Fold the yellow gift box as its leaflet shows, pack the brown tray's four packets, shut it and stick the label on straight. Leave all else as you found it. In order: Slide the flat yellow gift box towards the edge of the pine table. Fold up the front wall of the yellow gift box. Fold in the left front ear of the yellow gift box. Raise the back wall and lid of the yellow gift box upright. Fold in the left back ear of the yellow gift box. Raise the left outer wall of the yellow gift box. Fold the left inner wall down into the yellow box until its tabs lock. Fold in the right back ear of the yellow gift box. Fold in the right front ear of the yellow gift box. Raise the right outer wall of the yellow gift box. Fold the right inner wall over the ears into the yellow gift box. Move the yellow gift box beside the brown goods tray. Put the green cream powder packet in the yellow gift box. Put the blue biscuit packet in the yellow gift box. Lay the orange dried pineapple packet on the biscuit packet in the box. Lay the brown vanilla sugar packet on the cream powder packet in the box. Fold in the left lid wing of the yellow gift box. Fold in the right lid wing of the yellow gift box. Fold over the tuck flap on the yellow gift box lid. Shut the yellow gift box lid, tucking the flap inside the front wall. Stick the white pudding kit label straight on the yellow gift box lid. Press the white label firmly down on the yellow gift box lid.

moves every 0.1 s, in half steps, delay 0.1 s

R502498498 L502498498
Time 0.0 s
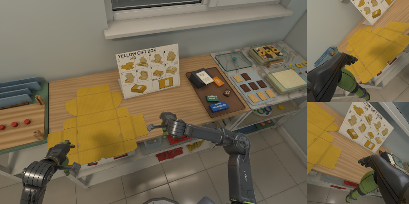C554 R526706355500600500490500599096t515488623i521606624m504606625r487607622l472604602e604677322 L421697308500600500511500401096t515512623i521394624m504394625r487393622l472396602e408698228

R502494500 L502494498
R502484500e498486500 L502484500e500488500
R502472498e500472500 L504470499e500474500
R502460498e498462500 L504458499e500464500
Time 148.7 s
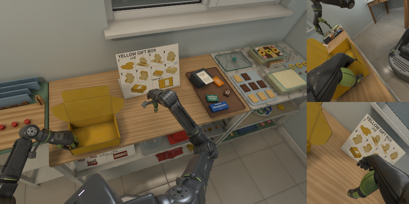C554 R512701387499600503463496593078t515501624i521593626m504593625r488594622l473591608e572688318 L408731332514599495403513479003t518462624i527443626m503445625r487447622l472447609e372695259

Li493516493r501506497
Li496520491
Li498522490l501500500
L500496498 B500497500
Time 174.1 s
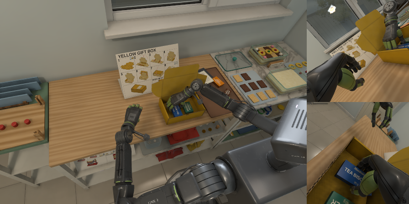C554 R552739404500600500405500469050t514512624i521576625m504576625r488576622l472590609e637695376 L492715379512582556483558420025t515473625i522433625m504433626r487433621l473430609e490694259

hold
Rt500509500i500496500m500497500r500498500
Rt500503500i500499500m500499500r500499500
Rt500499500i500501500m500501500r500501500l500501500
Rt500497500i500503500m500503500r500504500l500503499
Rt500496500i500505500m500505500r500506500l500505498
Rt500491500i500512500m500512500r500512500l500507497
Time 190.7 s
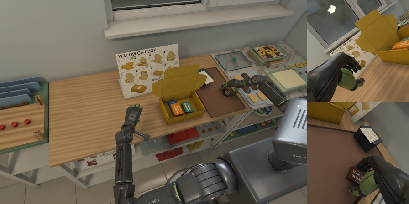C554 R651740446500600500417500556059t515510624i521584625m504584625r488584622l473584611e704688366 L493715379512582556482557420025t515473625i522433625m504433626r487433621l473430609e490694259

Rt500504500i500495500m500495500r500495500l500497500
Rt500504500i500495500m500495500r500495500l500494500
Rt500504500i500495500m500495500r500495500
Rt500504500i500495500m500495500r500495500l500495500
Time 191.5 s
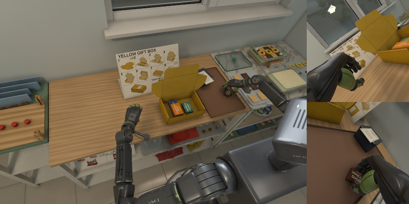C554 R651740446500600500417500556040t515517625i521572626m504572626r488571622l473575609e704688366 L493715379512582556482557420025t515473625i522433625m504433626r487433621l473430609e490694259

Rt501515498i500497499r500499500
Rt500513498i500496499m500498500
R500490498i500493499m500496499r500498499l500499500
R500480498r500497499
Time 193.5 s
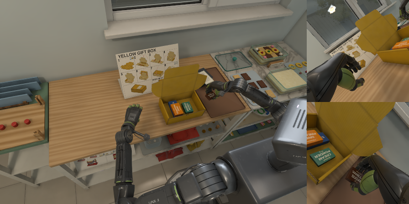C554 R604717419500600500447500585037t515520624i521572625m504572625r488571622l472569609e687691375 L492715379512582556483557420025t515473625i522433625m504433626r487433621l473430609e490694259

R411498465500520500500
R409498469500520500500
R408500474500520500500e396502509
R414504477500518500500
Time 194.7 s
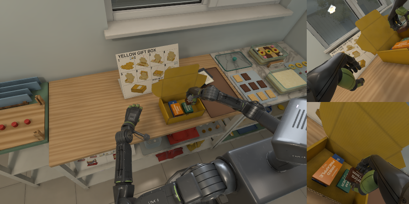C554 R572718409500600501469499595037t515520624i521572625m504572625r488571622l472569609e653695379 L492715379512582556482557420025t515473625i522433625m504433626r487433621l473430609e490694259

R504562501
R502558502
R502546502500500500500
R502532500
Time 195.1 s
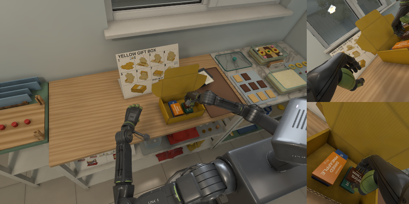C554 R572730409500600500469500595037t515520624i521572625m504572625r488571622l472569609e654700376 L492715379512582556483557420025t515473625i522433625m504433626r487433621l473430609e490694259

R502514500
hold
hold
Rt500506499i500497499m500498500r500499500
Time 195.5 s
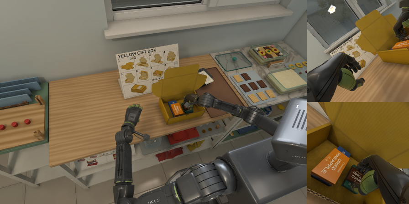C554 R572735409500600500469500595038t515519624i521572625m504572625r488571622l472569609e655701374 L492715379512582556482558420025t515473625i522433625m504433626r487433621l473430609e490694259

Rt500499500i500499500m500499500r500499500
R504500497t500498500i500502500m500502500r500502500l500502500
Rt500496500i500504500m500505500r500505500l500505500
Rt500493500i500509500m500509500r500508500l500513500
R502498500t500495500r500509500l501510500
Rr500506500l500507500
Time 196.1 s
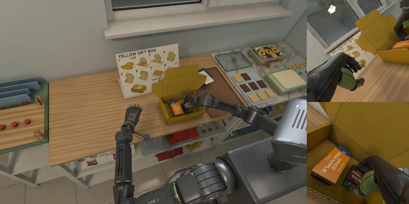C554 R572735409500600500469500595051t515513624i521579625m504579625r488578622l472579609e655702374 L492715379512582556483558420025t515473625i522433625m504433626r487433621l473430609e490694259

Ri500501500l500504500
R502480500
R502452498l500501500e494478517
R502432498t500501500
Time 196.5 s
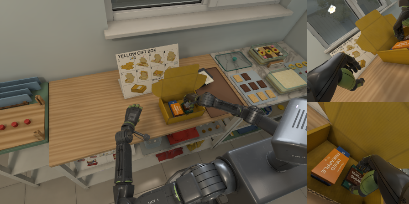C554 R572732409500600500469500595055t515512624i521581625m504581625r488582622l472584609e655701375 L492715379512582556483558420025t515473625i522433625m504433626r487433621l473430609e490694259

R502428500
R502444498
R502472498
hold
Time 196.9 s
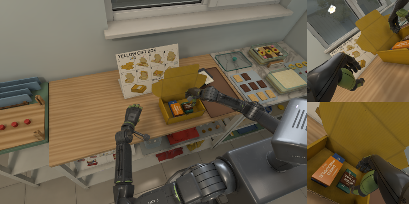C554 R572720409500600501469499595054t515512624i521581625m504581625r488582622l472584609e653696378 L492715379512582556483558420025t515473625i522433625m504433626r487433621l473430609e490694259

hold
R485494462500494500500t500506500i500494500m500495500r500494500l500495500 L500482530491494463500t500506500i499495500m500494500r500494500l500495500
R468490424500490500500t500502500i500499500m501500500l500494500 L496470559482490424500t500516500i499485500m500484500r500484500l500485500
R460488410500488500500t500506500i500497500m500499500r500494500l500495500e461504491 L495466571480488410500t500514500i500486500r500487500l500487500
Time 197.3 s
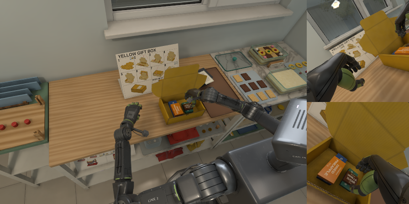C554 R569719403500600500466500594049t515515624i521578625m504579625r488579622l472581609e652696378 L493713384526580553496556417032t515477625i521430625m504430626r487429622l473427609e489695262

R461490414500488500500i500495500m500496500r500495500l500496500e464486503 L499472569480486410500r500491500l500492500
R462508426500490500500i500495500m500490500r500495500l500496500e466490500 L505476566480486412500l500497500
R465530446498494500500t500504500i500495500m500496500r500496500l500496500 L509480565481486414500
R478538469498496500500t500504500i500496500m500496500l500497500 L513484565480486412500
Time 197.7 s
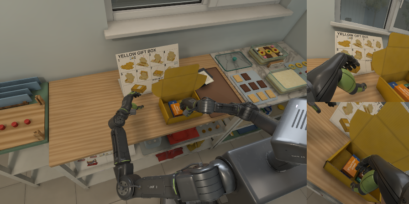C554 R560720387500600501459499591039t515519624i521574625m504573625r488572622l472575609e644695377 L494707399570554547536531412055t515488625i521418625m504418626r487417622l472415609e490699281

R495536491t499500500i500499500m500500501 L514486559481488418500
R504536499t500504499i500497499m500497500 L511492535489492449500
R504532499t499500500i500499500m500499500
R502520498t500504500i500498500 L502496498500498498500
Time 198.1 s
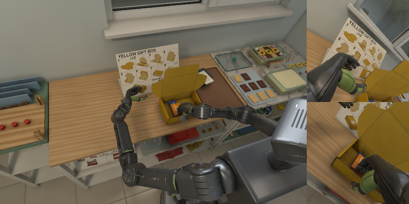C554 R558728385500600500458500591033t515523624i521570625m504571625r488571622l472573609e643699374 L496704409585520549550500413056t515489625i521418625m504417626r487417622l472415609e494702294

Rt501508499i500496500m500498500
Rt501511498i500494499m500498500 L502498498
Rt500497500i500501500m500500501
hold
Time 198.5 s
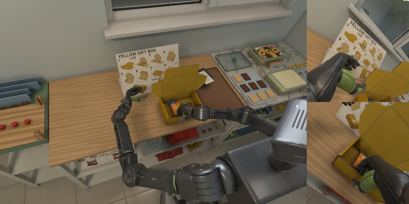C554 R558730384500600500458500591021t516531623i521566625m504568625r488571622l472573609e643700374 L496704409585520549550500414056t515489625i521418625m504417626r487417622l472415609e494702294

Rm500502501
Rt500502500i500496500m500495500r500494500l500495500 L503498508
Rt500504500i500496500 L503498524
Ri500496501m500495500r500494500l500495500 L507498535
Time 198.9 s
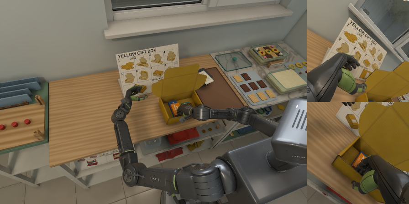C554 R558730384500600500458500591026t515526624i521567625m504566625r488567622l472570609e643700374 L496704410585520549550500414056t515489625i521418625m504417626r487417622l472415609e495702294

Rt500503500i500496500m500495500r500494500l500495500 L507496539
Ri500495500m500495500r500494500l500495500 L505496538500500502500
Rt500503501i500494500m500495500r500494500l500494500 L505496536
Rt500503501i500495500m500495500r500494500l500494500 L505496536
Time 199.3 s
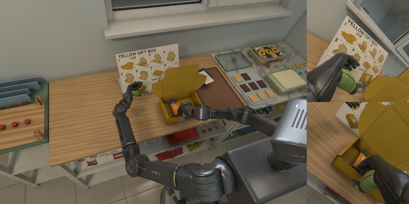C554 R558730385500600500458500591016t515529624i521561626m504559625r488560622l472564609e643700374 L497704419585521549550500413056t515489625i521418625m504417626r487417622l472415609e497701303

Rt500504500i500494500m500495500r500494500l500494500 L505496538
Rt499506500i500494500m500495500r500494499l500494500 L512498533
Rt499506500i500494500m500495500l501494500 L523498523
Rt500505500i500499500r500498500 L530496514
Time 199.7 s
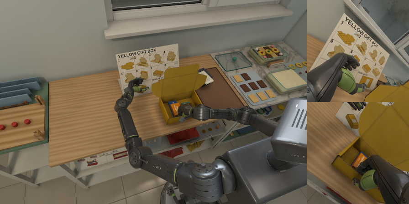C554 R558730385500600500458500591005t515535625i521555626m504554626r488552622l472556610e643700374 L499705427585521549550500413056t515489625i521418625m504417626r487417622l472415609e500699312

Rt500506500i500501499m500500499 L538494509e503500504
Rt500502499i500496499m500498499r500496500l500496500 L531498506500500500500
Rt502516494i499487496m500494497 L514498502
R502502500t504530485i498479491m501489495r501496498 L506498499
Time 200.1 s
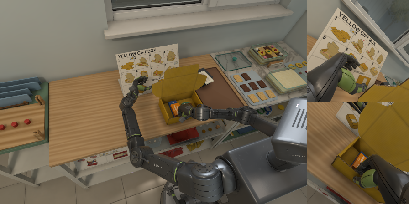C554 R558730384500600500458500591000t515538625i521554626m504552626r488550622l472551610e643700374 L505704429585521549550500413056t515489625i521418625m504417626r487417622l472415609e501699313

R502508500t506540477i498476488m501488494r501494497
R502514498
R502520498i497477488r500496498
R504522497 L505498491
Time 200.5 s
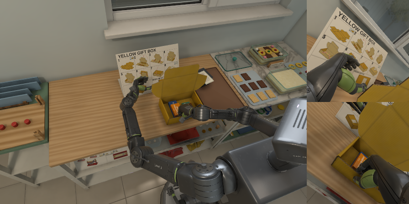C554 R558730385499600501458499591000t515539624i521551626m502550625r487548621l473549610e643700373 L505704429585521549550500413056t515489625i521418625m504417626r487417622l472415609e501699313

Rr501495498 L513500476
R504522497 L517502463
L523500461
L525498460
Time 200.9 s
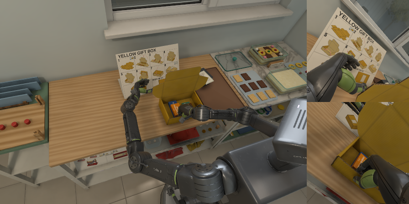C554 R558730385499600501458499591000t515539624i521551626m502550625r487548621l473549610e643700373 L507704423585521549550500414055t515488625i521418625m504417626r487417622l472415609e499701307

L530498464
L532498468t500502499
L535498471
L537500475
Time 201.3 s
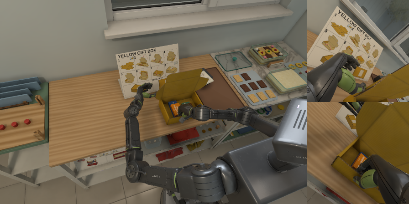C554 R558730385499600501458499591000t515539624i521551626m502550625r487548621l473549610e643700373 L513704415585521549550500413054t514487624i521418625m504417626r487417622l472415609e497703298

L542500480t501504500
L547498488t501505500
L548498494t501506501
L538498499t502507501e494496499
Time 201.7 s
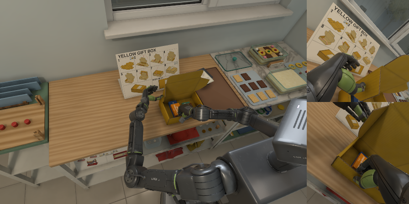C554 R558730385499600501458499591000t515539624i521551626m502550625r487548621l473549610e643700373 L521704411585521549550501413053t514486623i521418625m504417626r487417622l472415609e496704292

Lt502507501e494494501
hold
L502500502
L502500502
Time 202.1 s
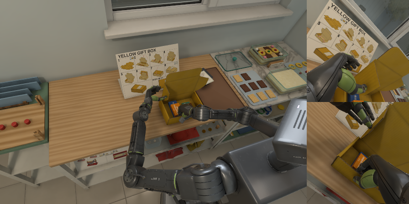C554 R558730385499600501458499591000t515539624i521551626m502550625r487548621l473549610e643700373 L525704411585521549550501413059t516492625i521418625m504417626r487417622l472415609e495703292

Lt500501500
Lt500500501
L506500501t500496500i500505500m500506500r500505500l500505500
L521500503498498500500
L535500506t499498499i500505500m500506499r500505500l500505500
L536498509500498500500t499496499i500505500m500506499r500505500l500505500
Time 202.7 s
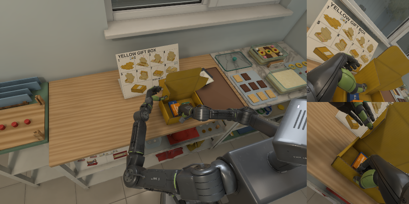C554 R558730385499600501458499591000t515539624i521551626m502550625r487548621l473549610e643700373 L526704412585521549550500414052t516489625i521422625m504422626r487421622l473419609e495703292

L532498512t499496500i500505500m500505500r500505500l500505500
L530498512t500495500i500505500m500501500r500505500l500505500
L530500510t500495500i500505500m500498500r500505500l500505500
L524498511t501496500i500499500r501500500l500501500
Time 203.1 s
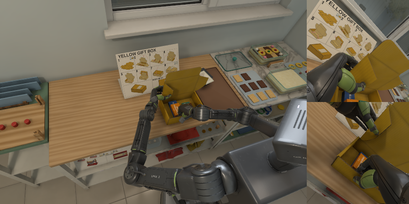C554 R558730385499600501458499591000t515539624i521551626m502550625r487548621l473549610e643700373 L533704414584521550551500414042t514484624i521427625m504427625r487426622l473425609e496703294

L517498510t501495500i500502500m500503500r501501500
L511500511t501493499i500503499r500502500l500501500
L509500511t501492499i500506499m500505499r500502499l500501500
L507500509t501493499i500506499m500504499r500502499
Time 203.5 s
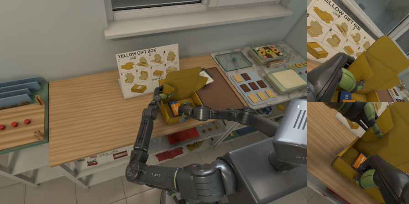C554 R558730385499600501458499591000t515540624i521551626m502550625r487548621l473549610e643700373 L537704416584521550551500414035t515478624i521429625m504428625r488428622l472426609e497704297

L503500508t500494499i500506499m500504499l500501500
L501498508t500493499i500506499m500503500
L501498508t500492499i499506499m500503500
L503498508t501491498i499506499m500503500l500501500
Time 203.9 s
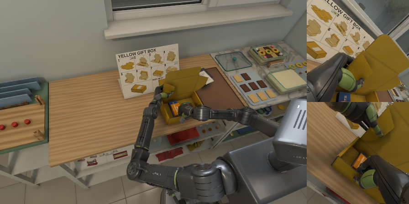C554 R558730385499600501458499591000t515540624i521551626m502550625r487548621l473549610e643700373 L537704418584521550551500414025t515473623i521434624m504433624r488430621l472427609e498704299

L503498508t501491498i500506499m500504500
L501498506t501491498i500507499m500504500r500501500
L501498504t500491498i500507499m500504500l500501500
L500500502t500491498i500508498m500504499
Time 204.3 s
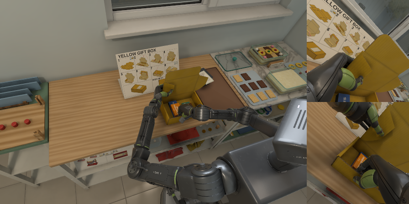C554 R558730385499600501458499591000t515539624i521551626m502550625r487548621l473549610e643700373 L538704419584521550551500414013t516466622i521439624m504437624r488430621l473428609e499704300

Lt500491498i500508498m500504499r500501500l500501500
Lt501491497i500509497m500504499l500501500
Lt501489496i499510497m500504499r500501500
Lt501487496i499511497m500505499r500501500l500501500
Lt501486495i499511496r500501500l500501500
Lt501485494i499513495m500506498r500502500
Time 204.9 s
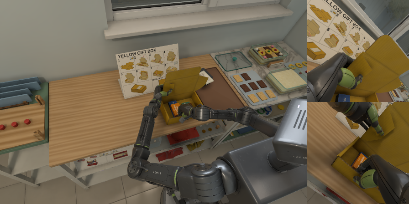C554 R558730385499600501458499591000t515540624i521551626m502550625r487548621l473549610e643700373 L537704419584521550551500414005t515462622i521442625m504442624r488432621l473430609e499704300

Lt501483493i499514495m500507497l500501500
Lt501488495i500510496m500505498
L502500500t500496499i500503499m500501500r500499500
L502500498t500501500i500498500m500498500r500497500l500498500
L501500494t500503500i500496500m500496500r500495500l500496500
L497500492t500506500i500494500m500493500r500494500l500494500
L491498489t500509501i500493500m500493500r500497500l500498500
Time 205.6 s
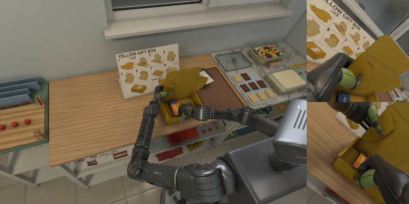C554 R558730385499600501458499591000t515539624i521551626m502550625r487548621l473549610e643700373 L537704419584521550551500414010t515464622i521439625m504439625r488431621l473428609e498704300

L482496488t500510502i500494500m500495500r500502501l500503500
L468498484t500509501i501495500m500498500r500504501
L455500480t500506501
L443500477t500499500i500499500r500505500l500505500
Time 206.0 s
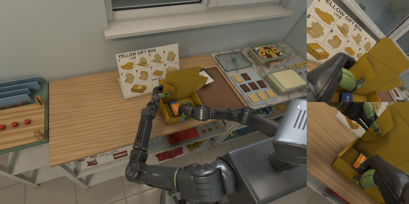C554 R558730385499600501458499591000t515539624i521551626m502550625r487548621l473549610e643700373 L533704416584521550551500414030t515477624i521431625m504431625r488430622l473428609e496703296

L436498476t501487498i500505499m500503499r500506500l500505500
L435498478t502477495i499511498m500505499r500499500l500499500
L443498481t502473491i499514497m500507498r500497500
L468500488t499508502i500497501m500498501
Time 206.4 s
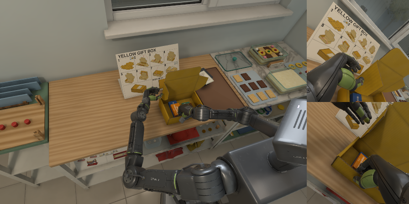C554 R558730385499600501458499591000t515540624i521551626m502550625r487548621l473549610e643700373 L519704411584521550551500414016t516466622i521435624m504434624r488435622l473432609e494702291

L492498497
hold
hold
hold
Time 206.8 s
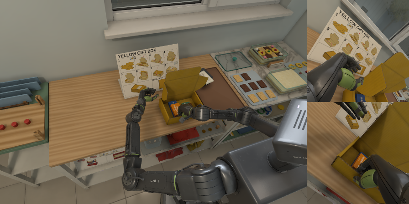C554 R558730385499600501458499591000t515540624i521551626m502550625r487548621l473549610e643700373 L515704409584521550551500414024t515472624i521433625m504432625r488432622l473429609e494703289

hold
L500500502
L501502504
hold
hold
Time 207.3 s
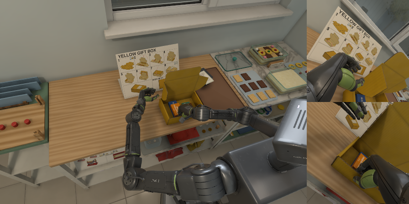C554 R558730385499600501458499591000t515539624i521551626m502550625r487548621l473549610e643700373 L515704409584521550551500414026t515474624i521432625m504432625r488432622l473429609e494703290

Rt506537479i498478489 L502498498503498504500t500501500
R504514497t502519493i499489496m502495498r501498499 L502502484510494527500t500503500i500498500m500498500r500498500l500498500
R504504497t500499500i500501500m500501500r500501500 L500508468517490552500e473476451
R504486497t500498500i500502500m499502500r500502500l500503500 L501508460518488562500e467466446
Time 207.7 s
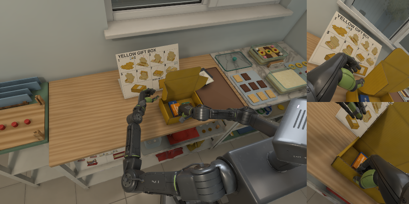C554 R558730385500600500458499591000t515539624i521552626m502550625r487549622l473549610e643700373 L515705407579530554553511416029t515475624i521431625m504431625r488430622l473428609e494702288

R503464496t500496500i500504500m499504500r500505500l499505500 L507508459518490560500e485482449
R504444497t500490500i500512500m499512500r500513500l500513500 L511504460520492558500e516520454
R506440497t500478500i500527499m500523500r499523501l500525500 L509504461522490560500
R529454506504500503500t500477500i500520499m500521500r498526500l501527500e518482518 L525508458508492559500
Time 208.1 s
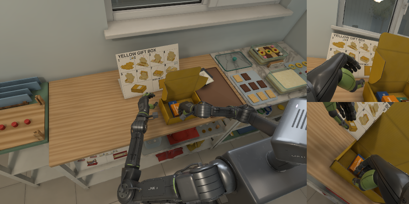C554 R558722384500600500458500591015t515531625i521561626m501560625r487559622l472559610e642698375 L514708399555552565546546424031t515476624i521431625m504430625r488430622l473427609e491700276

R565468520511498509500t500485500i500516499m501513500r500518500l500519499 L547504458485496554500
R593480530515496510500m503510500r501510499l500510499 L561502460468496551500
R601484531515494510500 L567502459464494547500
R599484529516494512500i500501500 L567502457462494547500
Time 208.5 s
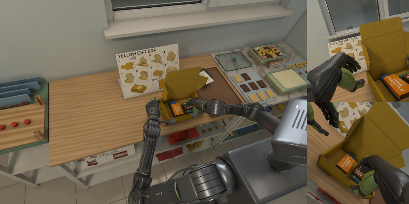C554 R573716389494599509456490589055t514512625i521582625m503580625r487582622l472584609e655696378 L523711390527577558528551419031t515476624i521431625m504430625r488430622l473427609e502711272

R595484530518494512500e626486490 L565504457460496548500
R590486537516496518500e640480476 L573506474462498533500
R585488549516496532500 L589508502468498514500
R580490560518496546500e653488418 L602508523471500506500
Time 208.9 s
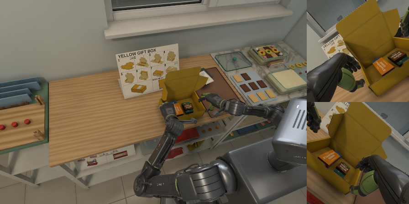C554 R592713398480596521456472585057t515511625i521583625m504583625r487583621l472585609e683694375 L538713383502594534519533408031t515477624i521431625m504430625r488430622l473427609e506715285

R575490567519496554500e635490404 L604508527470500502500
R570490572520496560500e607488405 L602506525470498502500
R566490574520494564500e571508408 L602506525472498502500e570480606
R554488574500494561500e535508445 L596516524476500501500e542464591
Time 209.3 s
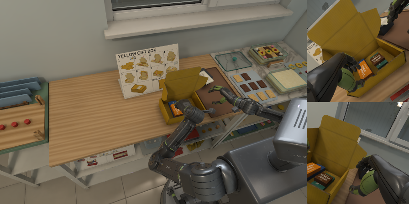C554 R607710414443576532471445578057t515511625i521583625m504583625r487583621l472585609e712691356 L561715388500599513520513403031t515477624i521431625m504430625r488430622l473427609e522717311

R532482578465494553500e512470513 L581532520480500501500e519462568
R510470579446492547500 L556540515488498500500e505470542
R505470568449494541500 L525534507e494484515
R505474556456496534500 L504526499500500498500e490498497
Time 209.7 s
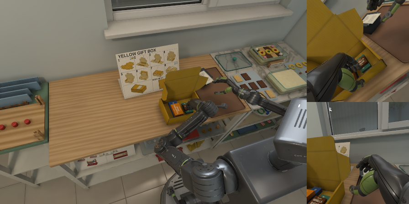C554 R612705430417554512486458590057t515511625i521583625m504583625r487583621l472585609e716684356 L577722392499600500521501402031t515477624i521431625m504430625r488430622l473427609e528709326

R505476552458496534500 L497522494
R505476556454496534500e476434551 L499522496
R501478556450494537500e464450551 L500526498
R499484542461494527500e469464538 L498520498
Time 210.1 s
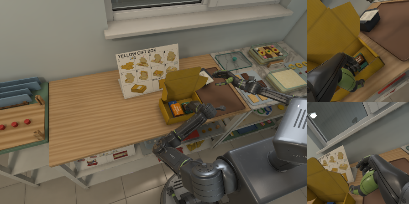C554 R613700442405531494490488599057t515511625i521583625m504583625r487583621l472585609e713670367 L577727392500600500521501402031t515477624i521431625m504430625r488430622l473427609e527710325

R498490518481498513500 L498508498
hold
hold
hold
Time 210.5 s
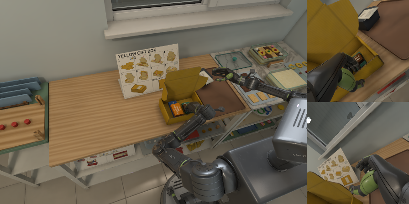C554 R613698446403521489489500599057t515511625i521583625m504583625r487583621l472585609e709666372 L577730392500600500521500402031t515477624i521431625m504430625r488430622l473427609e527711323

hold
hold
R496498497 L496498497
hold
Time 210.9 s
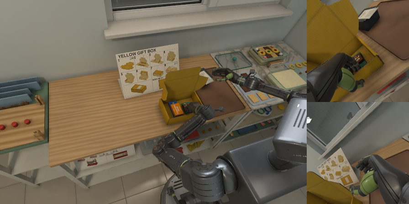C554 R613698446403521489489500599057t515511625i521583625m504583625r487583621l472585609e709666372 L577729392500600500521501402031t515477624i521431625m504430625r488430622l473427609e527711323

hold
hold
R485498508 Lt500494500i500504500m500505500r500506500l500504500
R472500520
